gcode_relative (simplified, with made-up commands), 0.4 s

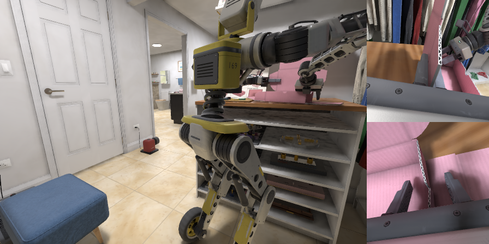R 546 -139 885, 72 7 -69, 10 -100 0, 59. L 594 59 986, 8 -100 -5, -100 -8 -1, 3. Base. Camera -551 -475 957, 54 81 -22, 83 -56 -2

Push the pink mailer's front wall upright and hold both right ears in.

T1 G91 G1 X1.6 Y-0.4 Z0.3
T2 G91 G1 X-0.3 Y0.1 Z0.6 A0.0 B0.0 C0.0 S0.0
